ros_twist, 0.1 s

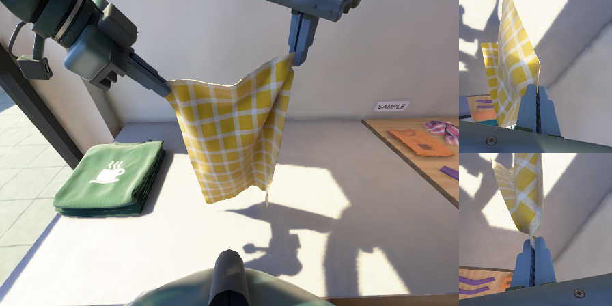R 446 -116 1267, 34 -14 -93, 74 65 17, 2. L 424 119 1222, 41 -51 -76, 91 18 37, 2. Base. Head 0 41. Camera 113 0 1339, 75 0 -66, 0 -100 0

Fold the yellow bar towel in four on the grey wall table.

right_twist: {linear: {x: -0.030, y: -0.016, z: -0.023}, angular: {x: 0.37, y: -0.23, z: -0.40}}
right_gripper: {position: 0.003}
left_twist: {linear: {x: -0.022, y: 0.002, z: 0.019}, angular: {x: 0.17, y: -0.13, z: -0.03}}
left_gripper: {position: 0.000}
cmd_vel: {linear: {x: 0.000, y: 0.000}, angular: {z: 0.00}}
head: {pan: 0.00, tilt: 0.00}
